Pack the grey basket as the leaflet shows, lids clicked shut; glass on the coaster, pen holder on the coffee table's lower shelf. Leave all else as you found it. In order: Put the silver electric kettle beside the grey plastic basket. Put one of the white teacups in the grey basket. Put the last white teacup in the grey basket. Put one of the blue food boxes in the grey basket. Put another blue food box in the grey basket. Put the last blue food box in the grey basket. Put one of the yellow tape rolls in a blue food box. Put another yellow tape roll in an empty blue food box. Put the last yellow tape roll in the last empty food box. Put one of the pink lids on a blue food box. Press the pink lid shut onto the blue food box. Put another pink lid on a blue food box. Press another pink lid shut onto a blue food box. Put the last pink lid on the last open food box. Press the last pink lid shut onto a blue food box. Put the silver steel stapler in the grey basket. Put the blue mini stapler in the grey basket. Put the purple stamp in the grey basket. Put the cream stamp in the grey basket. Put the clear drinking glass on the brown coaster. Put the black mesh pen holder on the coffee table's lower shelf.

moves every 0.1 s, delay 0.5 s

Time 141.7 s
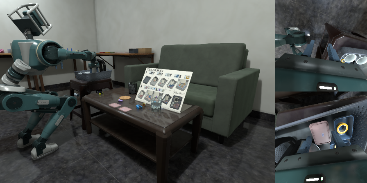C516 R382571671500600500435500424067e388517596 L292552659500600500567500575045e218512663

hold
hold
R500502500
R500504500
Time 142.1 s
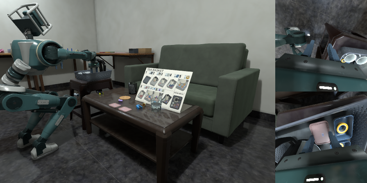C516 R382571671500600500434500425044e388517596 L292552659500600500567500575045e218512663

R500505500
R500505500
R500505500
R500505500
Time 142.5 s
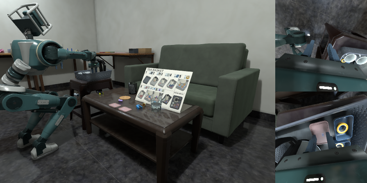C516 R382571671500600500434500425032e388517596 L292552659500600500567500575045e218512663

R500506500
R500508500
R500509499
R500511499
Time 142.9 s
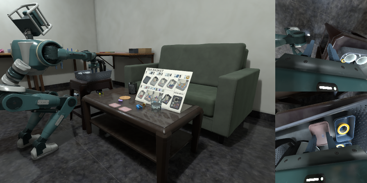C516 R382574671500600500434500425032e388518596 L292552659500600500567500575045e218512663

R500513499
R500514500
R500512500
R500510499
R500507499
R500505499
